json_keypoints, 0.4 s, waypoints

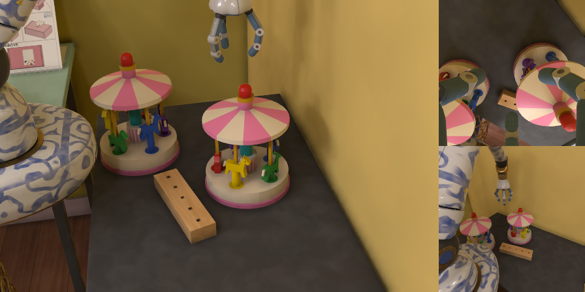R 548 177 268, 0 -1 -100, 18 -98 1, 70, tips 0 -43 147, 37 22 146, -37 21 147. Base. Camera 339 -945 759, 12 83 -55, 98 -18 -4
{"arm": {"points": [548.8, 178.5, 388.4, 540.3, 221.5, 268.0, 556.4, 133.4, 268.8], "thumb": [0.0, -42.6, 146.6], "index": [37.4, 21.6, 146.5], "middle": [-36.9, 21.1, 146.6]}, "base": [0.0, 0.0, 0.000]}

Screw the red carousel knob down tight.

{"arm": {"points": [547.4, 269.9, 359.1, 526.3, 309.5, 239.3, 568.1, 230.8, 239.0], "thumb": [0.0, -42.7, 146.5], "index": [37.6, 21.8, 146.5], "middle": [-37.1, 21.1, 146.5]}, "base": [0.2, 0.2, 0.000]}
